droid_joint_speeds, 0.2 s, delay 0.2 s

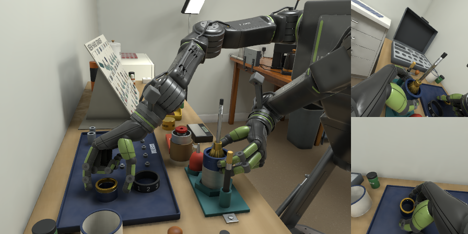R joints 84 9 -111 50 53 -41 113, 730 -55 29, 29 42 -86, 83 -56 1, 40, tips 15 9 125, 15 84 125, 6 44 74, -10 40 66, -22 39 60. L joints 90 -1 -127 102 31 -109 -143, 519 25 75, 90 -23 -37, -24 -97 1, 47, tips 15 -16 124, 24 -78 125, 7 -79 125, -10 -43 56, -22 -42 50. Torso joints 368. Base. Camera 859 405 350, -49 -80 -35, -86 51 3

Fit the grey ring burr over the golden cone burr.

[0.00, 0.00, 0.00, 0.00, 0.00, 0.00, 0.00, 0.71, 0.000, 0.055, 0.000, -0.005, -0.061, 0.000, 0.000, 0.000, 0.000, 0.000, 0.000, 0.000, 0.000, 0.000, 0.000, 0.01, 0.00, 0.00, 0.00, 0.00, 0.00, 0.00, 0.66, 0.000, 0.000, 0.000, 0.000, 0.000, 0.000, 0.000, 0.000, 0.000, 0.000, 0.000, 0.000, 0.000, 0.000, 0.000, 0.000, 0.000, 0.000, 0.00]
